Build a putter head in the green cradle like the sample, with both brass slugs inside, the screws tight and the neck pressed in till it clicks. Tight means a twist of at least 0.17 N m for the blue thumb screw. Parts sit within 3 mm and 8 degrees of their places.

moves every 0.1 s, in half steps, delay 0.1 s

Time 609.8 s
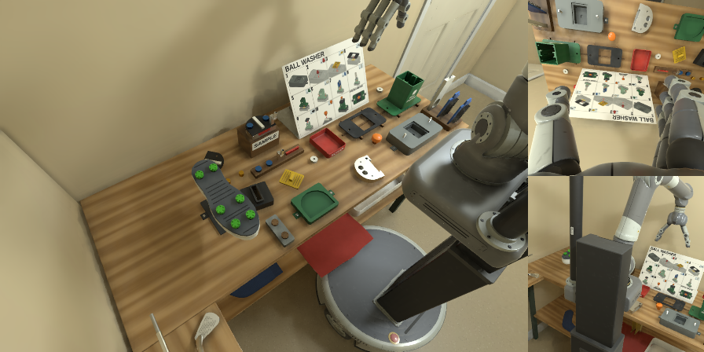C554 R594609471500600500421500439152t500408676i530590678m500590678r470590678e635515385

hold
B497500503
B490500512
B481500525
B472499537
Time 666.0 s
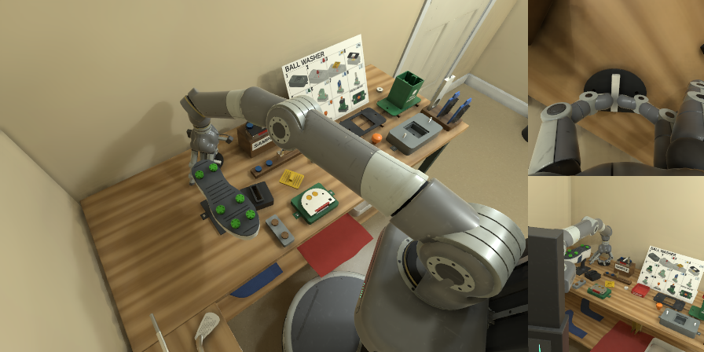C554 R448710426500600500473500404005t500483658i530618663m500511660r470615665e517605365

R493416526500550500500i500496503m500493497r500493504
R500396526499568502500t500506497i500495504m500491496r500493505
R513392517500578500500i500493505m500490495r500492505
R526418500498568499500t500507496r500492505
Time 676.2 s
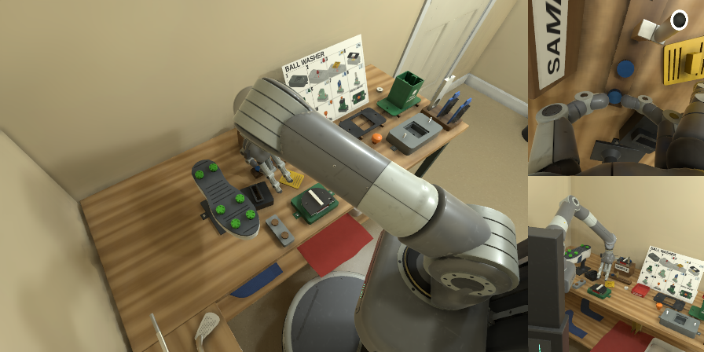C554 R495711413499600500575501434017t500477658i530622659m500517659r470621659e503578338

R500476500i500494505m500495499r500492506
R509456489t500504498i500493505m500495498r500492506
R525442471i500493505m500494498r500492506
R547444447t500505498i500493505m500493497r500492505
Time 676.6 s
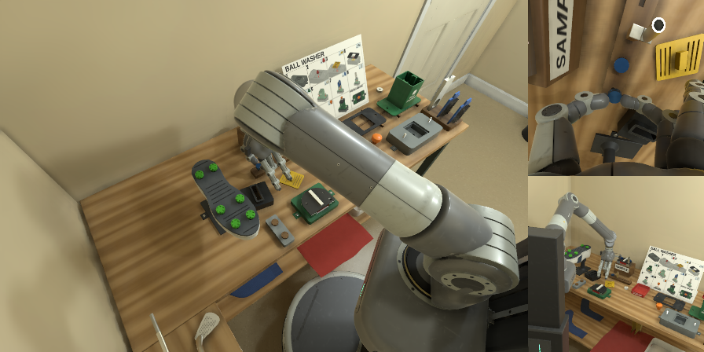C554 R498702410499600500575501434017t500477658i530613666m500517660r470612667e505570334

R567458426t500506498i500492505m500492497r500492505
R577472414i500492505m500492496r500492505
R580480408i500493504r500492505
R585486409i500493504r500493504
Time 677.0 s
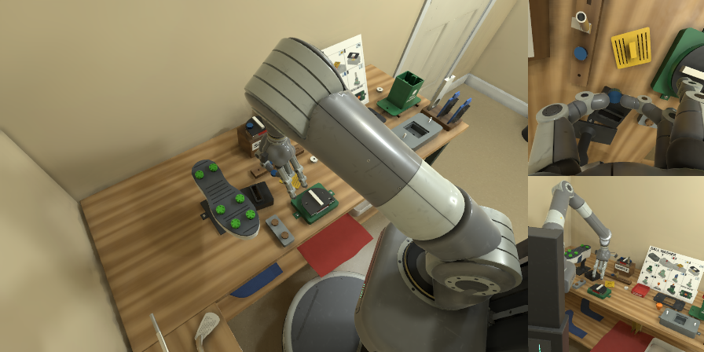C554 R514695392499600501575502434016t500477658i530604672m500517660r470603673e512552325

R585490412
R582500424i500495502
R577514444
R560524467i500497501r500498500
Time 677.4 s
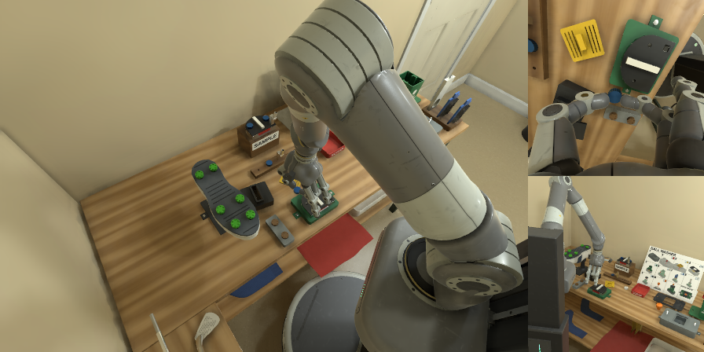C554 R533695375499600501575501434016t500477658i530598675m500517660r470598675e520542323

R536526484i500497501
R516520493r500498501
R505510496499500497500
R501502498
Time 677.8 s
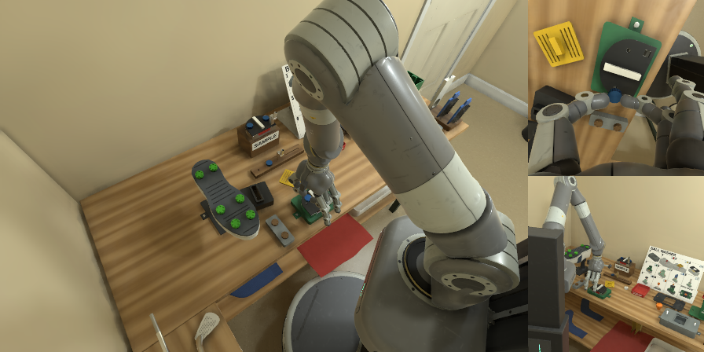C554 R538699373500600500575500434016t500477658i530595676m500517660r470596676e521543327

hold
hold
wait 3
R500502500
R500506500
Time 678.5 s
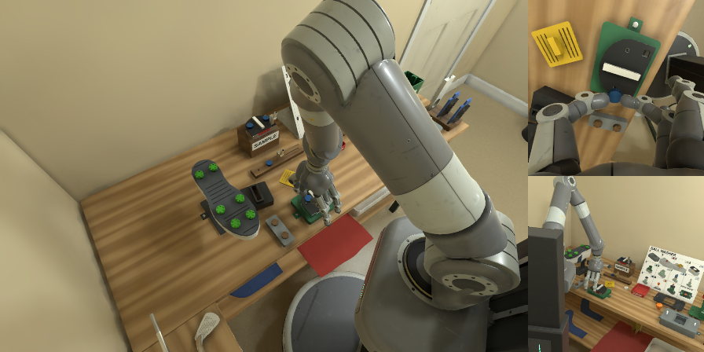C554 R538699373500600500575500434016t500477658i530595676m500517660r470596676e521544327

R500510500
R500512500e503504514
R500510500
R500510500
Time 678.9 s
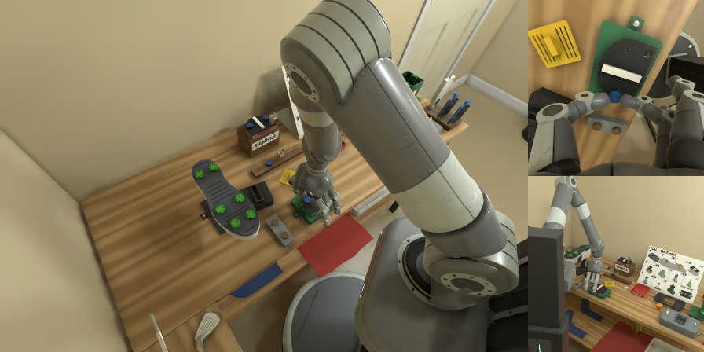C554 R538702373500600500575500434016t500477658i530595676m500517660r470596676e521545330

R500510500
R499510502
R500510500
R500512500
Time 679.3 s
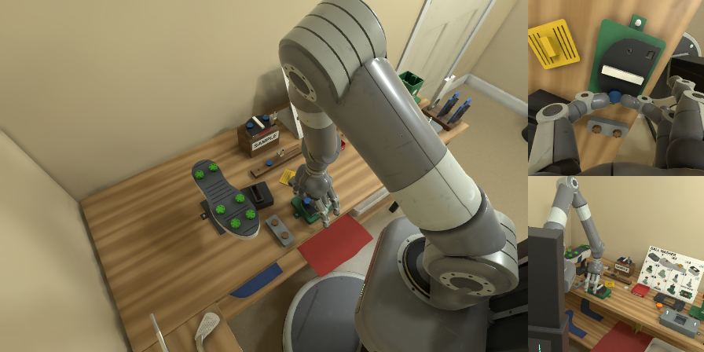C554 R538704373500600500575500434016t500477658i530595676m500517660r470596676e520547331

R500508500
hold
R500500500
hold
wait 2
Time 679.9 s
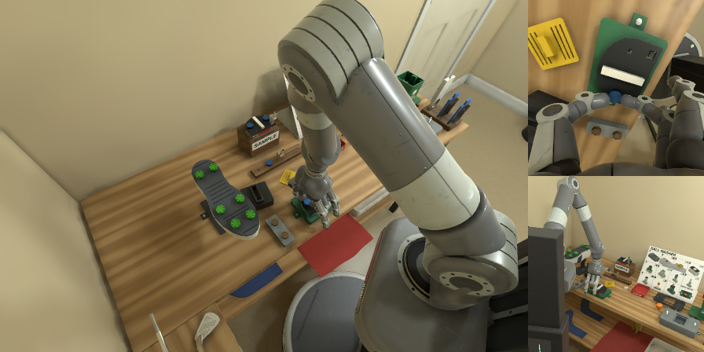C554 R537705373500600500575500434017t500477658i530595676m500517660r470596676e520547332

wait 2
Rt500503499m500495498
Rt500500499m500499500
Rt500498500m500502500
Rt500497500m500503500
Rt500495500m500505500
Rt500493500i500511494m500509500r500511494
Rt500495500i500520489r500517490
Ri500520488r500520487
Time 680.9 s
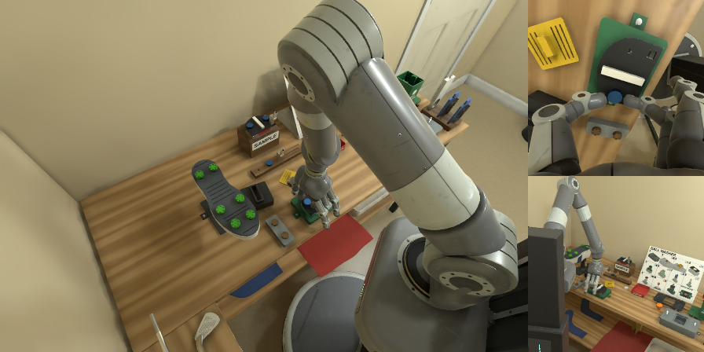C554 R537705373500600500575500434031t500471658i530605671m500525660r470604672e520547332

Rt500499500i500517488r500516489
Ri500511491r500513490
R500490500i500508494
R500474500r500505496
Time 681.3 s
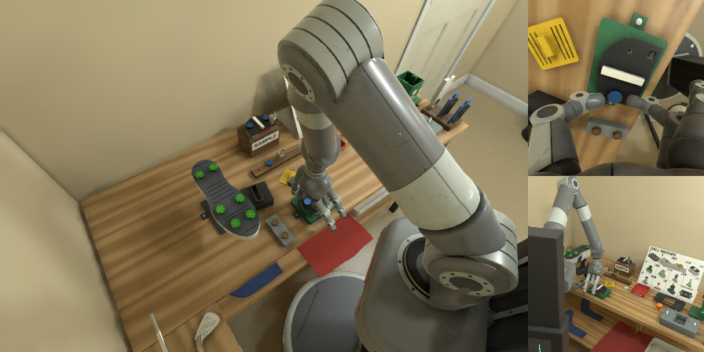C554 R537704373500600500575500434034t500470658i530623658m500527660r470622659e520547331

R489466517500498500500t500501500i500502499
R472468546500492500500r500501499
R452474574500486500500
R440480593500482500500i500501499
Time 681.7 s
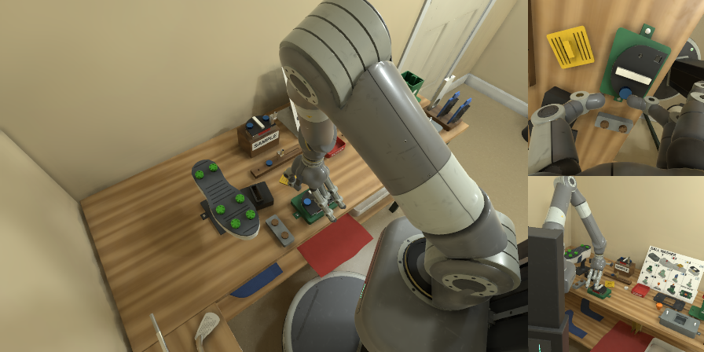C554 R531697382500600500579500439033t500471658i530623658m500527660r470623659e519546328

R435484601500480500500r500503497
R434486603500478500500i500502498
R433490604500476500500
R432496602502478501500
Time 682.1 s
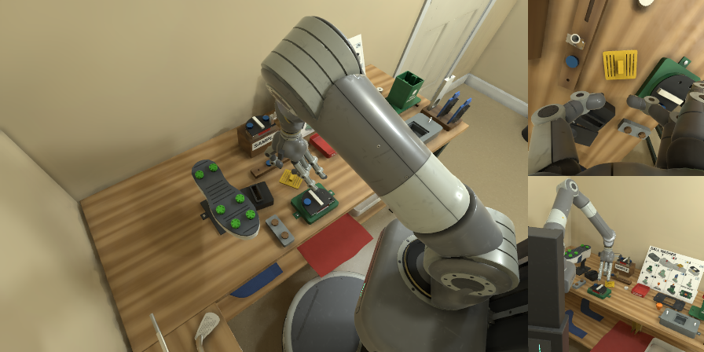C554 R517694405501600499588499453033t500471658i530623659m500527660r470622660e514556334

R439516587501482503500r500504496
R455542562501486503500i500503497
R472552537502490501500
R487544513r500503497
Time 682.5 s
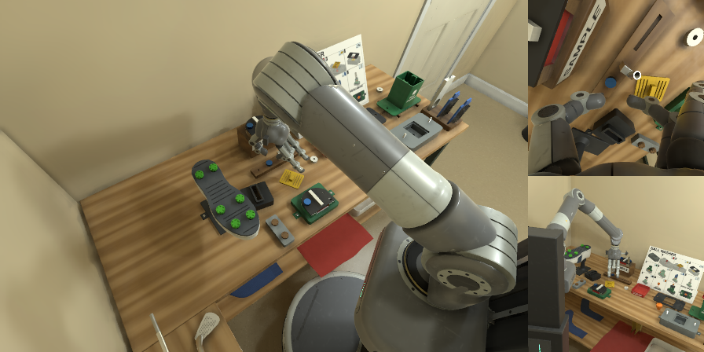C554 R506701420501600499593498464033t500471658i530623659m500527660r470622660e511569344

R497526501
R500510500r500503497
hold
hold
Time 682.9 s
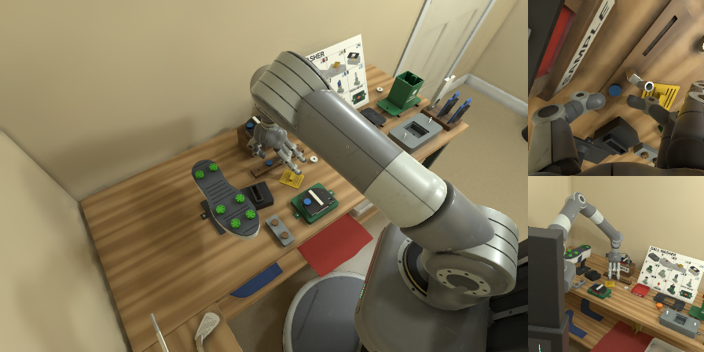C554 R506705420501600500593499464033t500471658i530622659m500527660r470621660e511571345

R499500497r500503497
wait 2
Rr500503497
hold
R500502500r500503497
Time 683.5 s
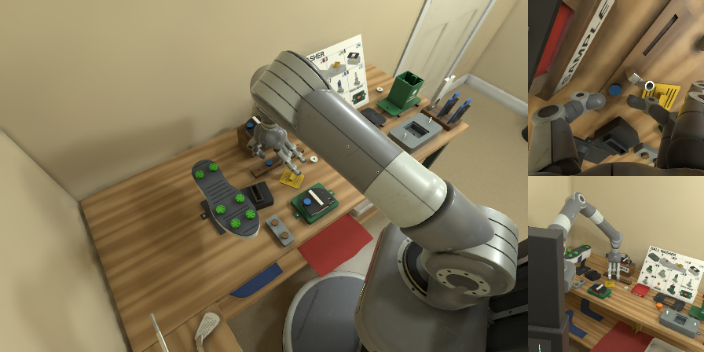C554 R506705420500600500593500464033t500471658i530622659m500527660r470619662e511571345

R500510500r500503497
R500518500r500503497
R500524500r500503497
R500522500r500503497
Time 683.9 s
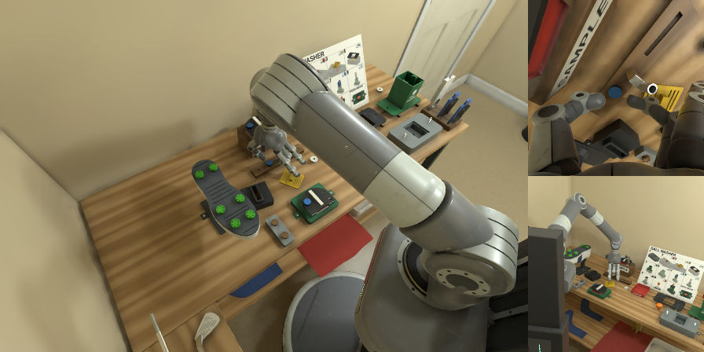C554 R506708420500600500593500464033t500471658i530622659m500527660r470617664e510574346

R500518500r500504496
R500510500
R500504500r500506495
hold
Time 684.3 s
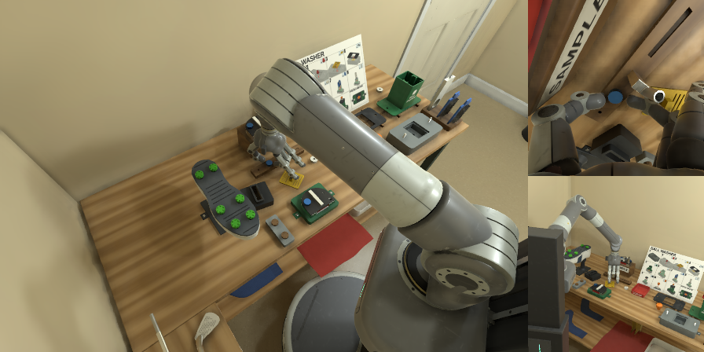C554 R506711420500600500593500464033t500471658i530622659m500527660r470616665e510575347

hold
Rt500504500i500502498m500496500r500508493
Rt500505500m500495500
Rm500495500
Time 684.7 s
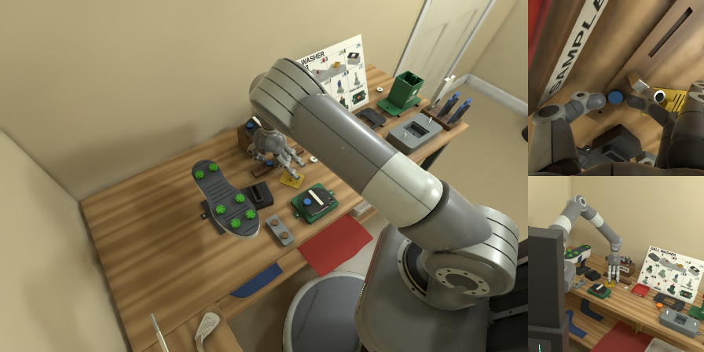C554 R506711420500600500593500464028t500473658i530622660m500525660r470621660e510575347

Rt500503500m500495500
Rt500503500m500495500
Rm500495500
Rt500503500m500495500
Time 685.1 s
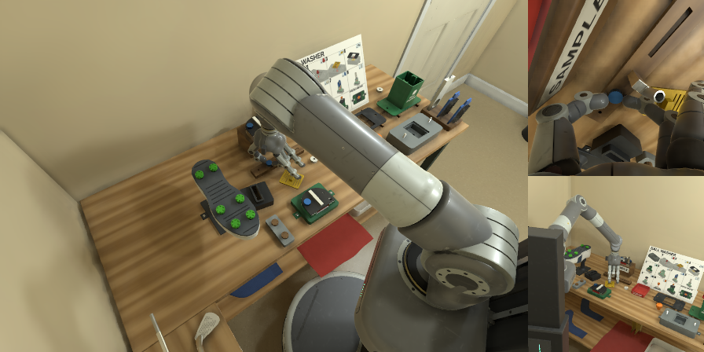C554 R506711420500600500593500464019t500477658i530621660m500519661r470623659e510575347

Rt500499500m500499500
Rt500501499i500502498m500497498r500501499
Rt500502498i500499501m500495497r500498502
R500498500i500497502r500496503
R500482500t500503498i500497503m500495498r500495504
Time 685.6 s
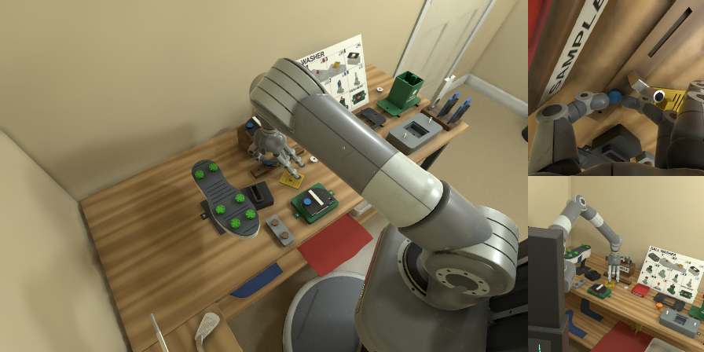C554 R506711420500600500593500464018t500477658i530619662m500518660r470620661e510575347

R505462496t500504498i500496503r500496503
R526446481502504501500i500493505m500494498r500498502
R548434464500508500500t500505498i500492506m500493497r500498501
R568428448499510502500i500492505m500492497r500498501
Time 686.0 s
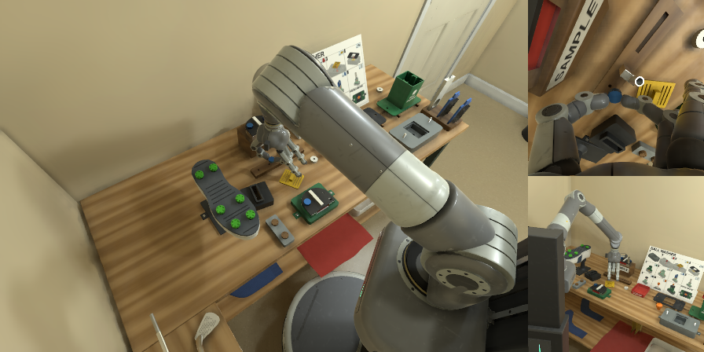C554 R511699416500600501592500461017t500477658i530612667m500517660r470613667e513564342

R581432437500514500500i500492505r500496502
R592448427498516499500i500494504r500492505
R597470423497516498500t500506497i500493504r500492505
R597500423497516498500r500492505
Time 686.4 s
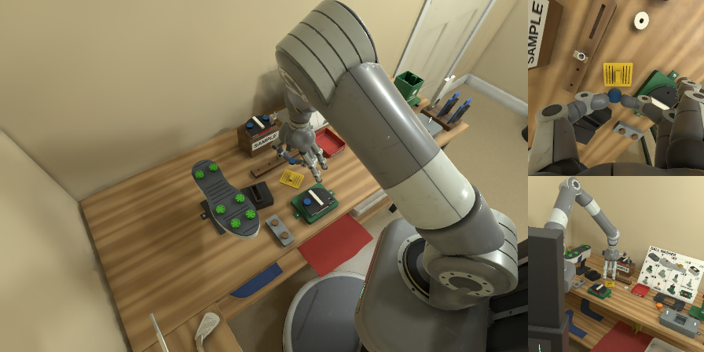C554 R531688400499600501587501451017t500477658i530604672m500517660r470605671e522546333

R596526428498516499500
R585540435498512499500i500497501
R570540447499510497500
R545534465i500497501r500499500
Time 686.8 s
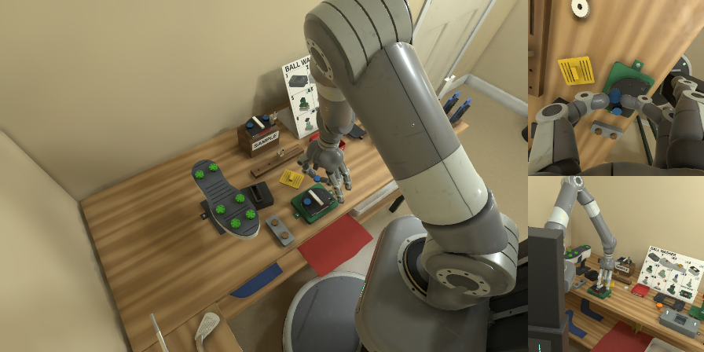C554 R550695386499600501581501442017t500477658i530599675m500517660r470601674e529542337

R523526481498502499500i500496502
R510516492r500499500
Rr500497501
hold
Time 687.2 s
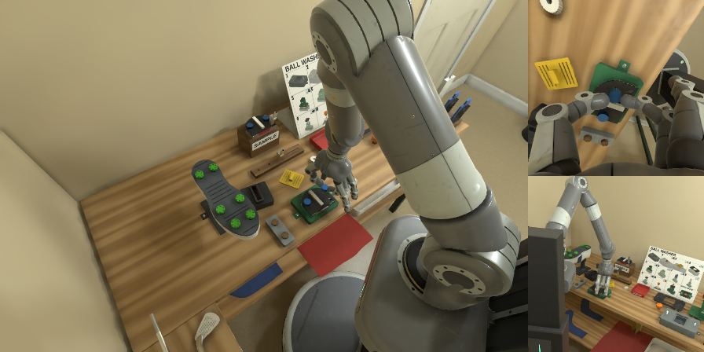C554 R553699383500600500581500441017t500477658i530595676m500517660r470599675e530544341

Rr500496502
hold
hold
hold
R500502500
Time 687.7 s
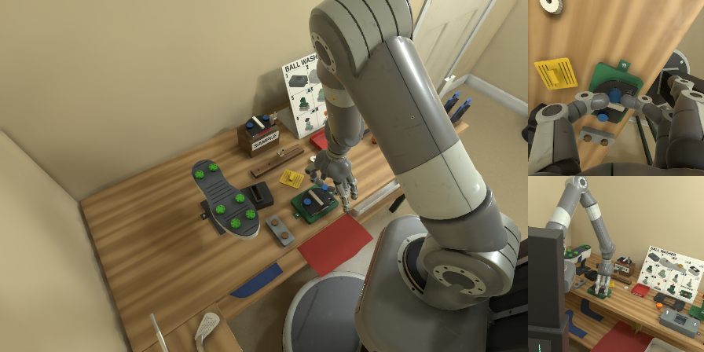C554 R553699383500600500581500441017t500477658i530595677m500517660r470595677e530544341

R501506498
R501510498
R499512497
R498510499
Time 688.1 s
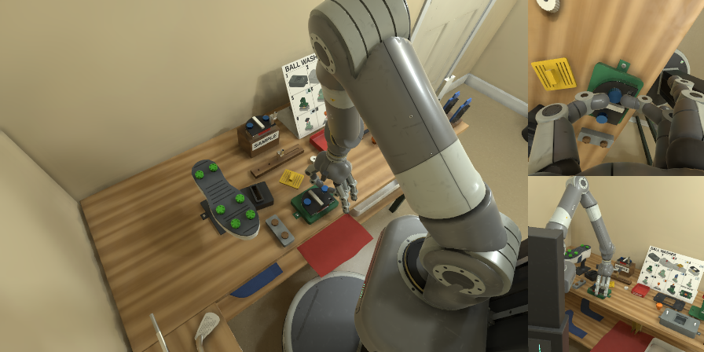C554 R553701383500600500581500441017t500477658i530595677m500517660r470595677e530545342

R500510500
R500510500
R500510500
R500512500
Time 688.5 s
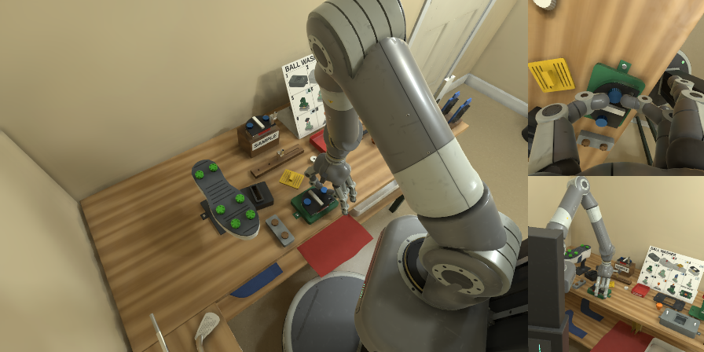C554 R553703383500600500581500441017t500477658i530595677m500517660r470595677e530546344

R500512500
R500508500
hold
hold
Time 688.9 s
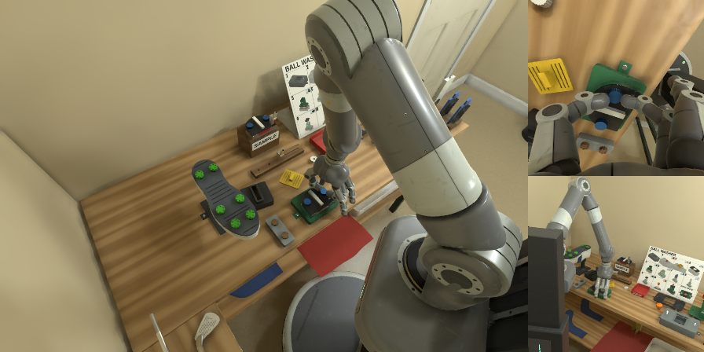C554 R553705383500600500581500441017t500477658i530595677m500518660r470595677e529547345

R500500500
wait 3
Rt500503498m500494497
Rt500501500m500499500
Rt500499500m500501500
Rt500497500m500503500
Rt500496500m500504500
Rt500494500i500504498m500507500r500504498
Rt500497500i500516491m500506500r500517491
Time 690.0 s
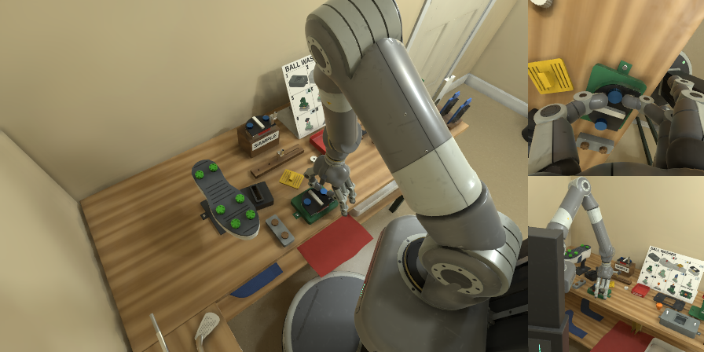C554 R553705383500600500581500441025t500474658i530595676m500521660r470595676e530547345

Ri500522487r500522486
Ri500521486r500520486
Ri500514489r500513490
R500496500i500509493r500509493
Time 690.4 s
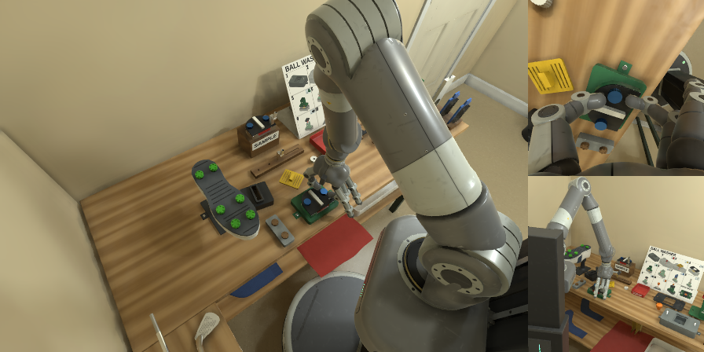C554 R553705383500600500581500441030t500472658i530619662m500526660r470618662e530547345

R502488501500498500500r500506496
R504482500498490499500i500503498
R510484499498474496500
R514492499498458492500
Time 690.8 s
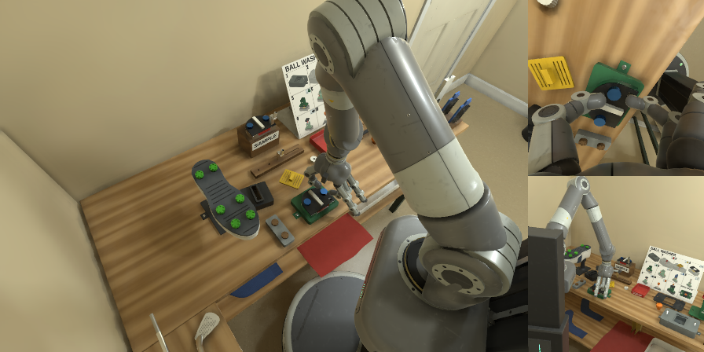C554 R554702383501600499586499450031t500472658i530624657m500526660r470624657e530545343

R514496499496454491500
R512498500496460491500i500501499
R510500499497472493500
R508502498499484497500
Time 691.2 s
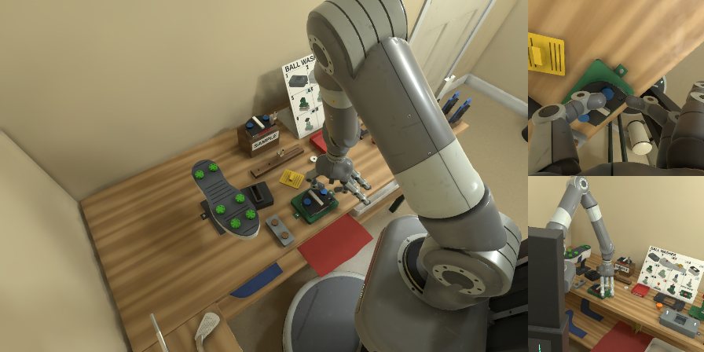C554 R557701383508600498597492478031t500472658i530623658m500526660r470624657e529545342

R504502500501494498500
Ri500502498
R498500499500500500500
hold
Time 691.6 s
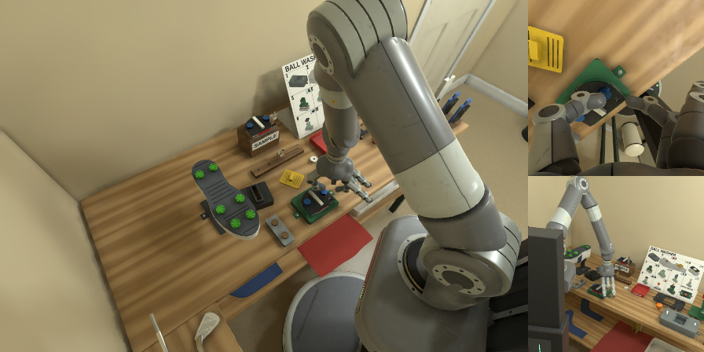C554 R557701383508600499598492481031t500472658i530623659m500526660r470624657e530545343

hold
hold
R498514499
R496524502
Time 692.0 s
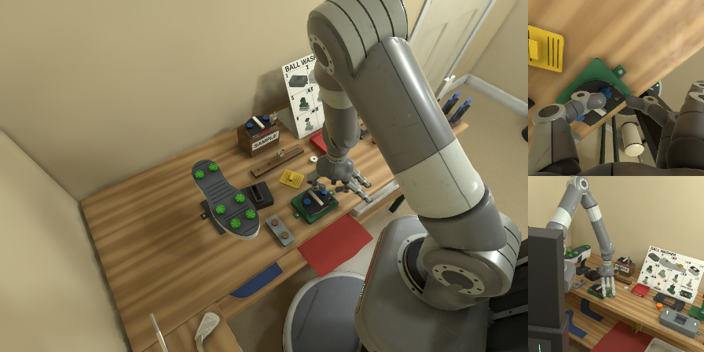C554 R557703383508600499598492481031t500472658i530623659m500526660r470624657e530546343

R501520514
R509512524
R523510516
R532508501t500497504
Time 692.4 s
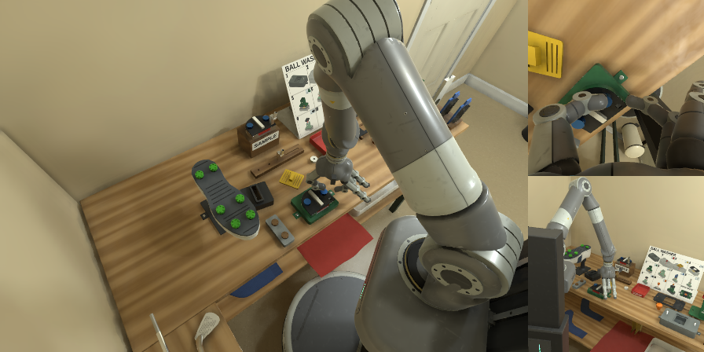C554 R559704386507600499598493481028t500475655i530623659m500526660r470624657e531548347

R529508483t500496505
R519508469
R499510464t500496505
R482510465
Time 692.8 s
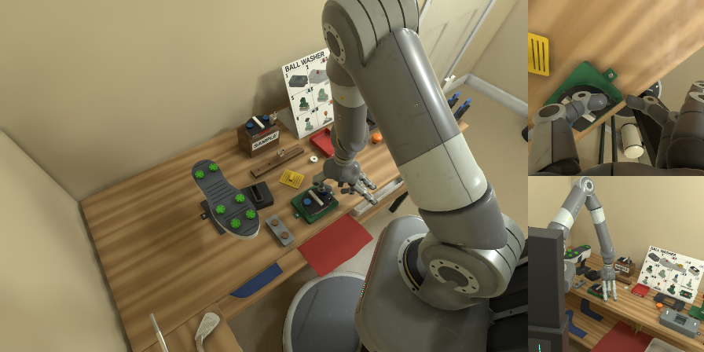C554 R562704381507600499598493480028t500475656i530623659m500526660r470624657e535545348

R468510480t500494505
R463510498t500493506
R470508519t500492506
R482508533t500491506
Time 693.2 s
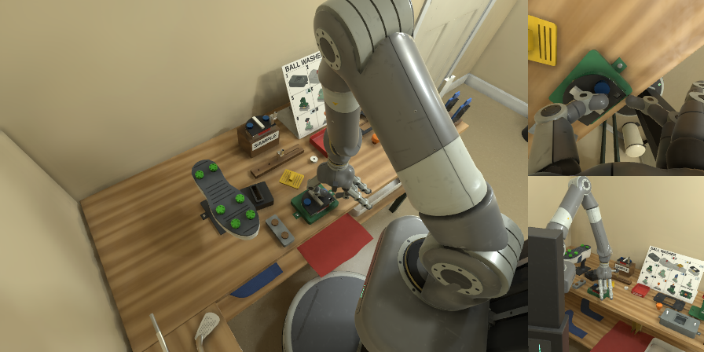C554 R556704380507600499598493480027t500476656i530623659m500526660r470624657e530546344

R503510537t500490506
R522510530
R533510516t500491506
R538512500
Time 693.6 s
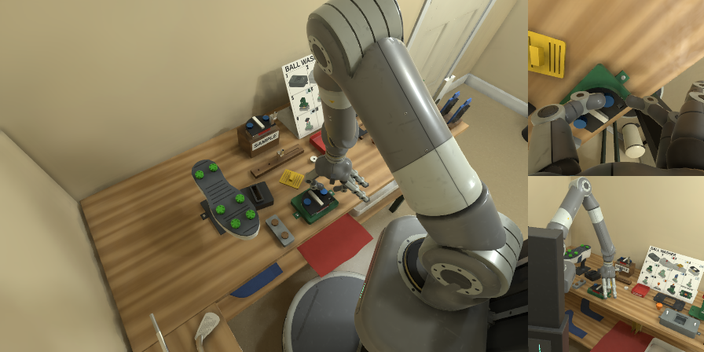C554 R558704386507600499598493481033t500469658i530623659m500526660r470624657e531547347

R532512482t500496505
R523514467t500499505
R504516460t500501504
R485516460t500501504
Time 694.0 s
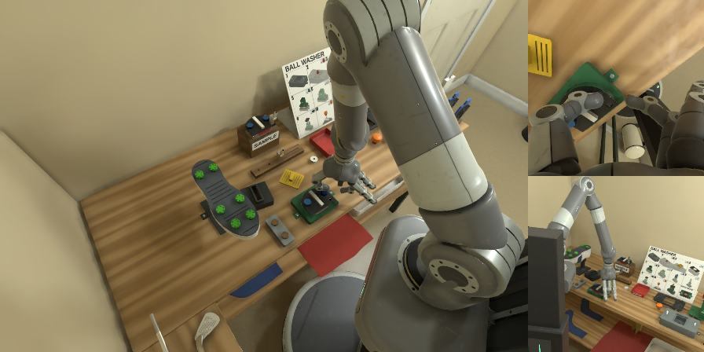C554 R562704382506600500598494480032t500470658i530623659m500526660r470624657e536545348

R470514477t500499504
R465514495
R471514513
R481512526498498496500t500493505
